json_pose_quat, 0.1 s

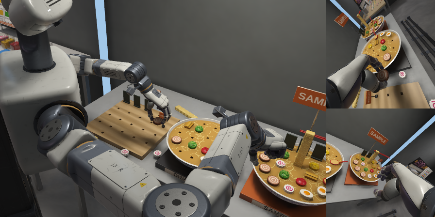R 580 -328 311, 21 2 -98, 97 9 21, 35, tips 15 22 125, 24 71 125, 7 71 125, -10 40 66, -22 39 60. L 463 147 156, 0 1 -100, -74 67 1, 35, tips 15 -22 124, 23 -72 125, 5 -72 125, -10 -43 56, -22 -42 50. Base. Camera 44 -757 888, 36 74 -56, 91 -42 3
{"right": {"position": [0.580, -0.328, 0.311], "rotation": [0.072, 0.670, 0.735, 0.078], "gripper": 0.035, "thumb": [0.015, 0.022, 0.125], "index": [0.024, 0.071, 0.125], "middle": [0.007, 0.071, 0.125], "ring": [-0.010, 0.040, 0.066], "little": [-0.022, 0.039, 0.060]}, "left": {"position": [0.463, 0.147, 0.156], "rotation": [0.000, 0.404, -0.915, -0.003], "gripper": 0.035, "thumb": [0.015, -0.022, 0.124], "index": [0.023, -0.072, 0.125], "middle": [0.005, -0.072, 0.125], "ring": [-0.010, -0.043, 0.056], "little": [-0.022, -0.042, 0.050]}, "base": [0.000, 0.000, 0.000]}

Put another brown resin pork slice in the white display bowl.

{"right": {"rotation": [0.072, 0.670, 0.735, 0.079], "thumb": [0.015, 0.021, 0.125], "ring": [-0.010, 0.040, 0.065], "little": [-0.021, 0.039, 0.059]}, "left": {"position": [0.476, 0.091, 0.154], "rotation": [0.000, 0.400, -0.916, -0.003], "gripper": 0.020, "thumb": [0.017, -0.045, 0.118], "index": [0.022, -0.060, 0.122], "middle": [0.005, -0.061, 0.122], "little": [-0.021, -0.041, 0.051]}}
